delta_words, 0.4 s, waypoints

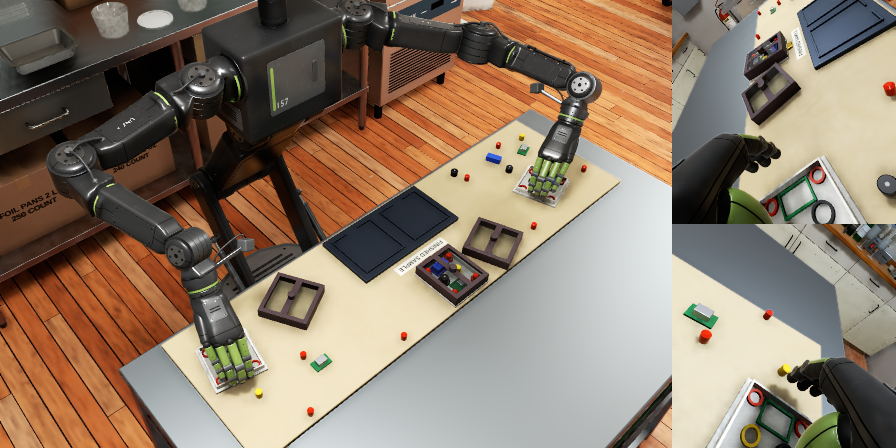R -198 1071 708, 1 100 0, 49 0 -87, 96, tips 15 -17 120, 21 112 121, 4 113 123, -13 113 118, -27 105 102. L 499 1066 1202, 0 100 0, 54 0 84, 96, tips 15 18 120, 21 -112 121, 4 -112 122, -13 -113 118, -28 -109 99. Base. Camera 1122, 0 72 70, 100 0 0

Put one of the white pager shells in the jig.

R left 3 down 20 near 1t500507503i500490503m500489502r500491503l499493504 L right 2 down 26 away 2 tipaway 0t500492503i500509503m500509503r500508503l501510506 B500500500
